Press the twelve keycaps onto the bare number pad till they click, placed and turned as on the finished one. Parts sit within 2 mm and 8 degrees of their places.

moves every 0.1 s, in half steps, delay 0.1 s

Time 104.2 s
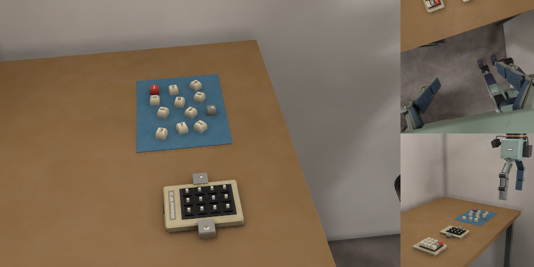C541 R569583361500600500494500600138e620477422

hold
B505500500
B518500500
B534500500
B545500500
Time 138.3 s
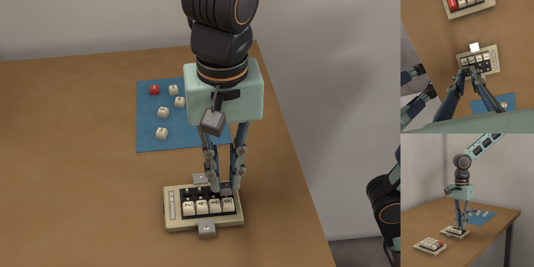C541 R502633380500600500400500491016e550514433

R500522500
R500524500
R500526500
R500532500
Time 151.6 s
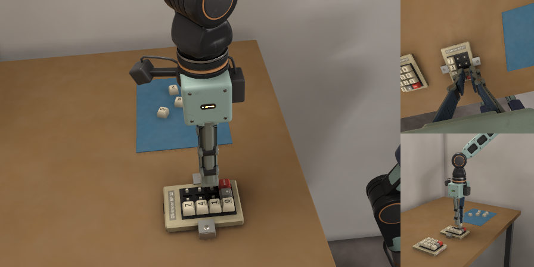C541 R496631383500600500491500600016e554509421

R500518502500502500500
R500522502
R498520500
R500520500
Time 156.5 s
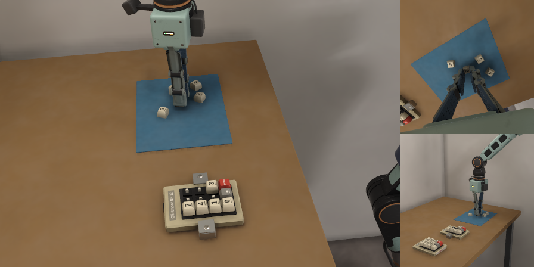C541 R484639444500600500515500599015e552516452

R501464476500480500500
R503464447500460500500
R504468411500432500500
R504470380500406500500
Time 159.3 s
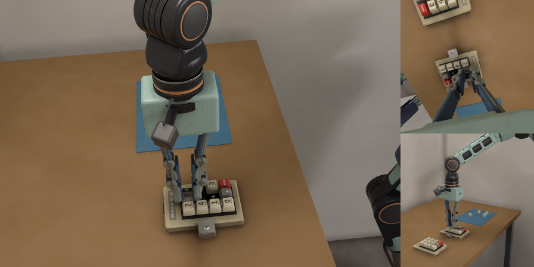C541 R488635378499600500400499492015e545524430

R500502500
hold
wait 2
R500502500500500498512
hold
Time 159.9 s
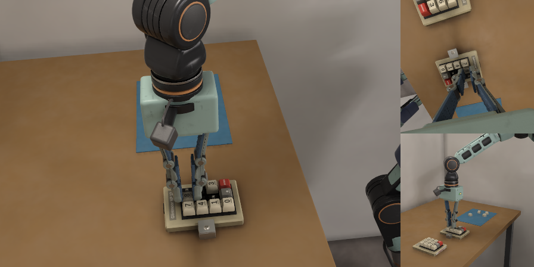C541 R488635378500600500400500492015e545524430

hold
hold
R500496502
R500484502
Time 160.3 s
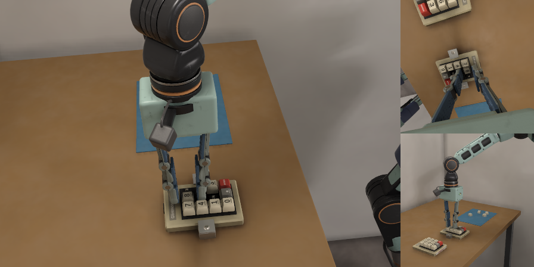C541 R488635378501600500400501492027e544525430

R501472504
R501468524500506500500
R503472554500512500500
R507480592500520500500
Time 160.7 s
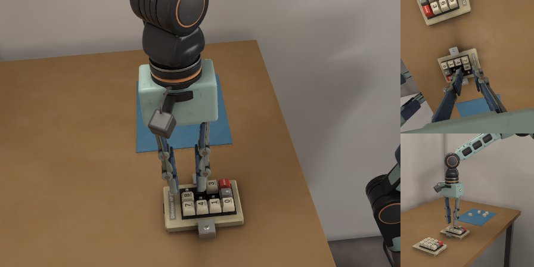C541 R488631381500600500400500494027e546521432

R508484620500526500500e528462573
R508492634500530500500e529468579
R509502638500530500500e530476575
R509512638500530498500e527486567
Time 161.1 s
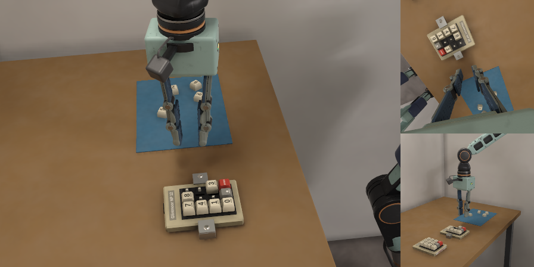C541 R489627404500600500401500512027e552513446

R510520634502530498500e525494561
R509524626502528500500
R509526608500524500500
R505524584500518500500
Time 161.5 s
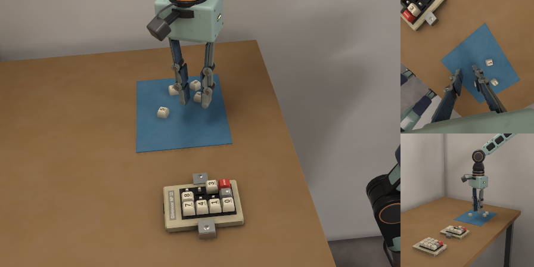C541 R491631433500600500406500533027e557511460

R504520556502512500500
R502510526502506500500
hold
R500500500
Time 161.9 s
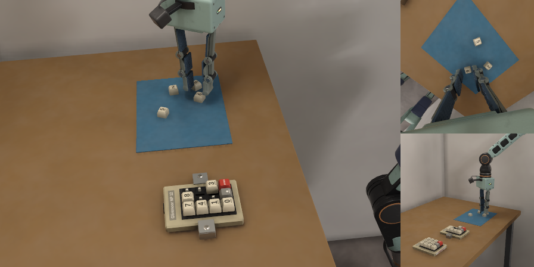C541 R492635446500600500410500543027e559512466

hold
R500502500500500500496
R500516500
R502528500
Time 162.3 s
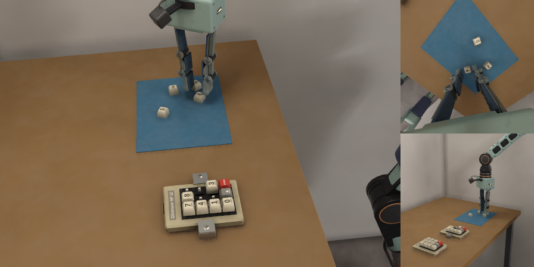C541 R492635446500600500410500543024e559512466

R500524500
R500512500500500500489
R500506500
hold
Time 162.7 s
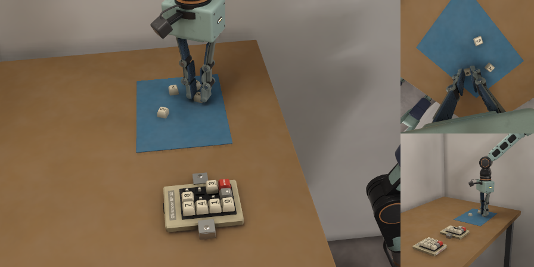C541 R492640446500600500410500543016e557515466

hold
R500500500
R500488500500500500495
R500472498500504500500
R500466484500520500500
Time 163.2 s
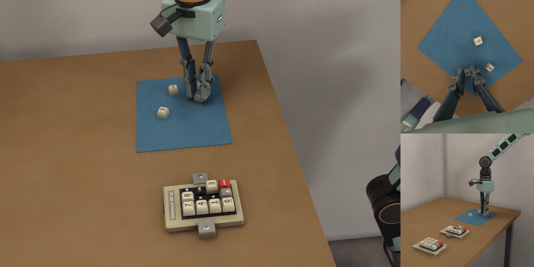C541 R492637446500600500410500544015e558513465

R497468466500542500500
R494474440502570498500
R493474420502594498500e489480431
R492480410502602498500
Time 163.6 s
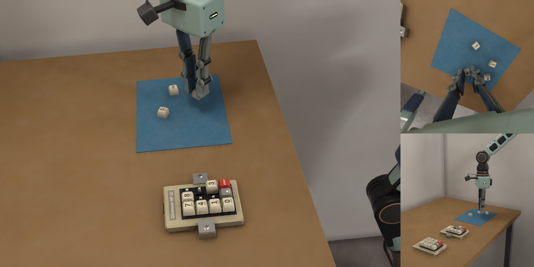C541 R492631437500600500433500575015e558509459

R492482410500606500500
R492488412500604500500
R492490412500606500500
R492496412500606500500
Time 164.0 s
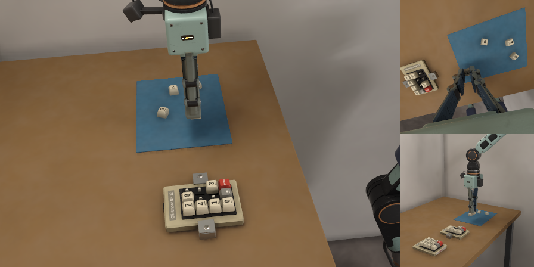C541 R490628417501600500506500600015e556506442

R492500412502606500500
R494506412502606500500e494512424
R494510414500604500500
R493512420500598502500
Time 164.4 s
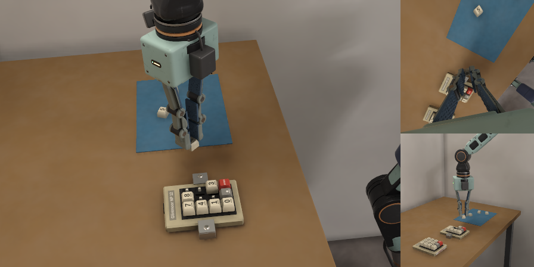C541 R488628398501600500575499566015e555507424

R493512430500584502500
R495510446500564502500
R497508464500546500500
R500504484500524500500
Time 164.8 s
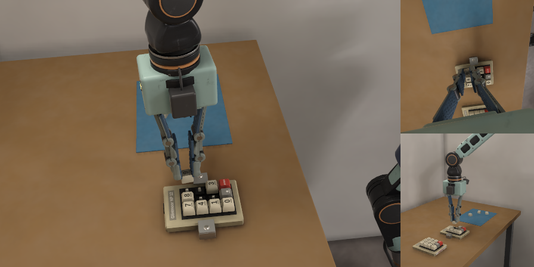C541 R487630384500600500599500515015e555511410

hold
hold
R500500500
R500500500500500500500
R500504500
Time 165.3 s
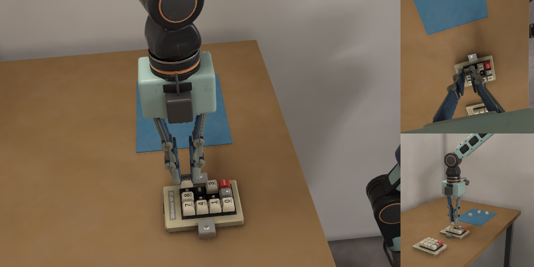C541 R487631383500600500600500508015e555512408

R500510498
R500516498
R500520498
R500522500
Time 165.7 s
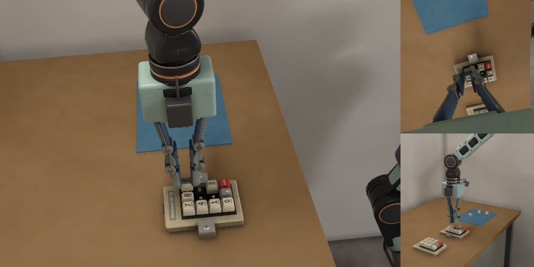C541 R487633383500600500600500508015e554513408

R500522500
R500524500500502500500
R502532500
R502536500
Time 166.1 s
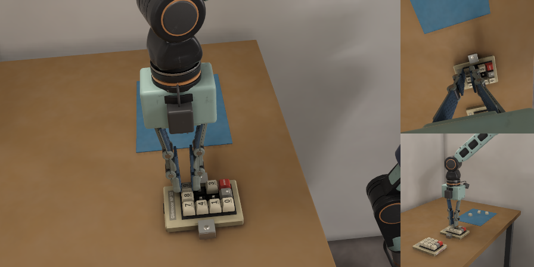C541 R487635383500600500600500508015e553515407

hold
R500526500
R500510500
R500504500
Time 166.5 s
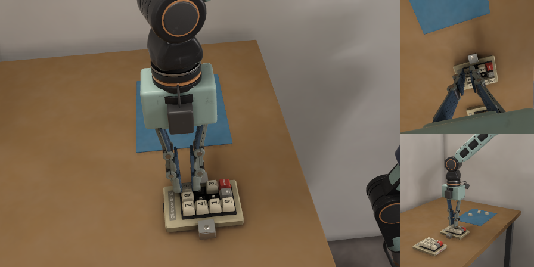C541 R487635383500600500600500508015e553515407

R500502500
hold
hold
R500502500500500500512
hold
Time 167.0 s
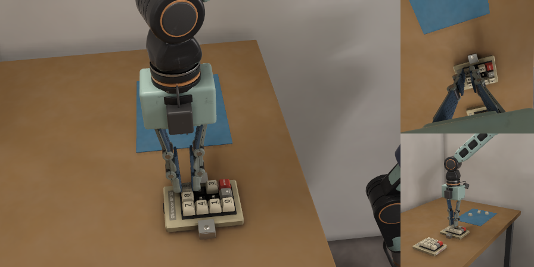C541 R487635383500600500600500508015e554514407

hold
hold
R500492500
R500478500
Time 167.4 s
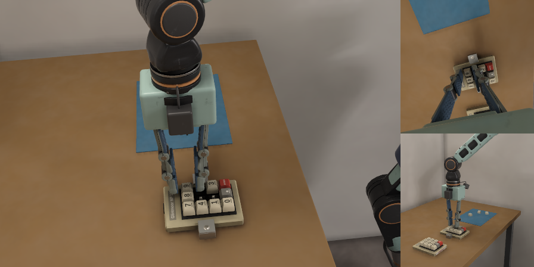C541 R487635383500600500600500508027e554514407

R498468514500502500500
R491468540500508500500
R482476575500516500500
R477484610500524498500e492490558
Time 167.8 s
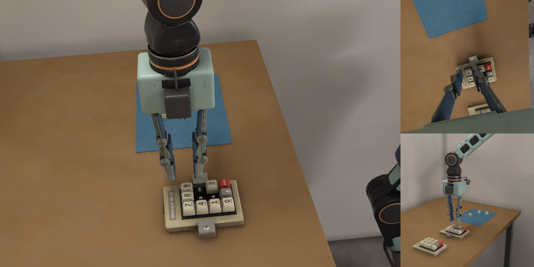C541 R486629386500600500600500505027e555511409

R471496631500528498500
R469508640500528500500
R472522633500528500500
R476530616500526500500
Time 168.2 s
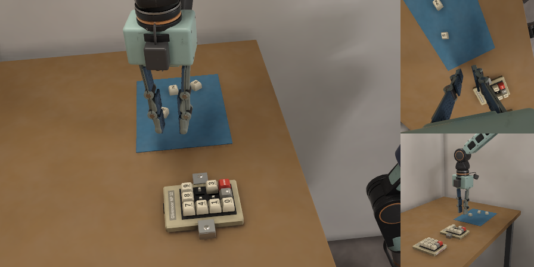C541 R480628413501600500599499486027e553511422

R481532597500520500500
R483526571500514502500
R490516542502508502500
R496508517502504502500
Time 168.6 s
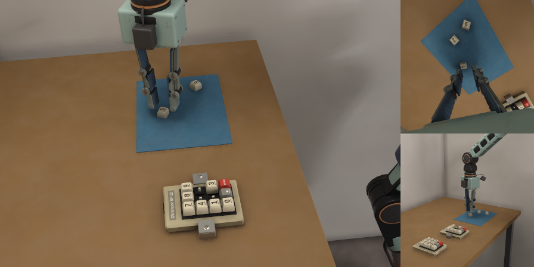C541 R476634434501600499596499470027e548516431

hold
hold
hold
hold
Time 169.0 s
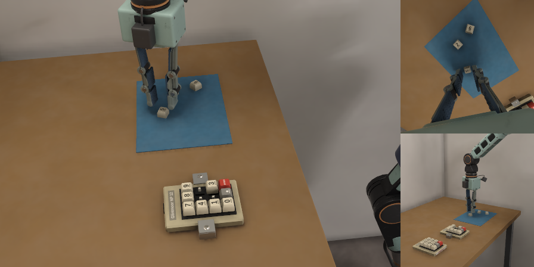C541 R475635436500600500595500469027e548517432

R500510498500500500496
R499520496
R497520496
R498512498500500500489
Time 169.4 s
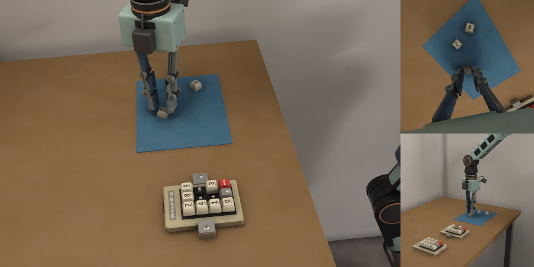C541 R475638436500600500595500469023e547518432

R500506500
hold
hold
R500498500
R500486500500500500496
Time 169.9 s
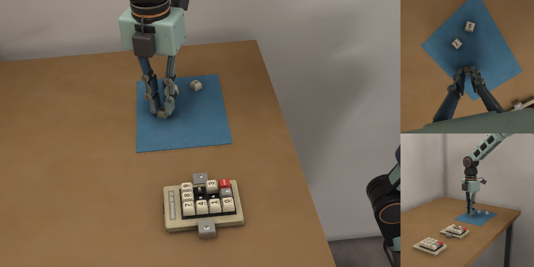C541 R475639436500600500595500469015e547519432

R499472496
R507464477500496500500
R514464454500490498500
R523466420500484498500
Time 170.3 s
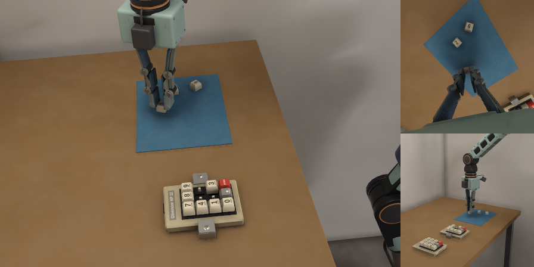C541 R476634434500600500595500470015e549516431

R530470395500480500500e525466458
R533478385502478500500e524472454
R534484382500476498500
R534494382500476498500
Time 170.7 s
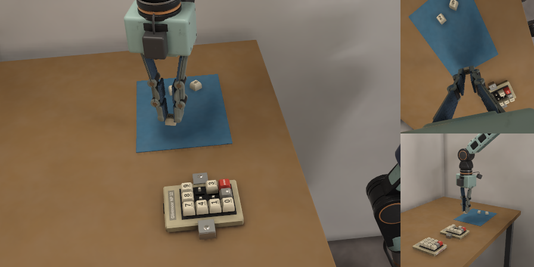C541 R482628414500600500599500483015e554509422

R535502384500478500500
R532508393498480500500
R527512403498482500500
R519514431498486500500
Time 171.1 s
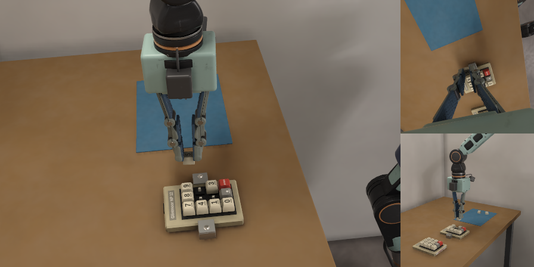C541 R489627389500600500600500500015e557508411

R514512454500490500500
R507506475
R501502492
hold
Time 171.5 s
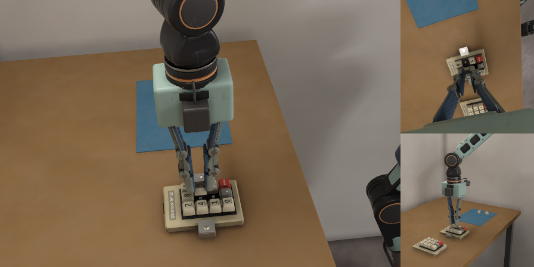C541 R492630377500600501600500508015e558509405

R500500502
hold
hold
R500508502
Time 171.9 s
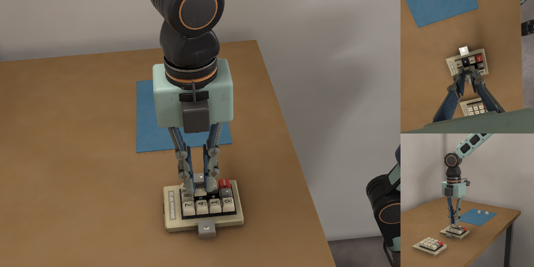C541 R492630377500600500600500508015e558509405

R502516502
R502518500
R500514500
R500508500
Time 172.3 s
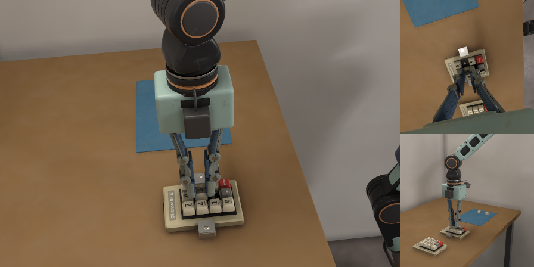C541 R493633377500600500600500508014e557511404

R500506500498498500510
R500502500498498500507
R500500500500500500500
hold
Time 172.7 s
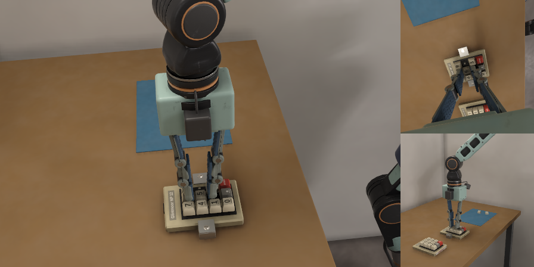C541 R493634377500600500600500509021e556511405

hold
hold
R500494500
R500490500500500500478
R498492500
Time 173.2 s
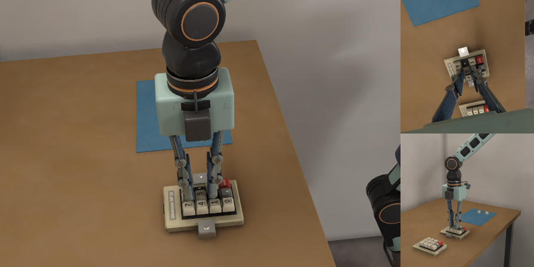C541 R493633377500600500600500508022e557511405

hold
hold
hold
R500504500
